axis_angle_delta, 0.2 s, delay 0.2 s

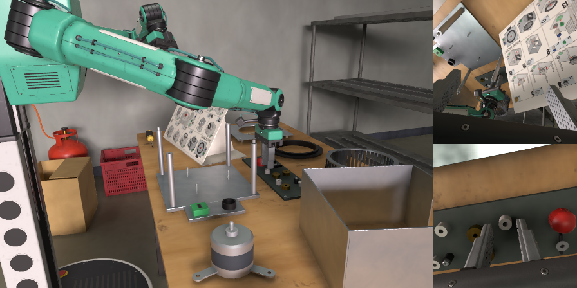R 683 -220 43, -1 -1 -100, 0 100 -1, 31. L 438 107 343, 22 -42 -88, 73 67 -14, 110. Base. Camera 251 -1157 439, 26 92 -30, 96 -28 -3

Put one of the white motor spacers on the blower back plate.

right position: 0.0 0.0 -2.0; rotation: 0.11 -0.99 -0.05 0.1
left position: 0.0 0.0 0.0; rotation: 0.10 0.98 0.16 0.1
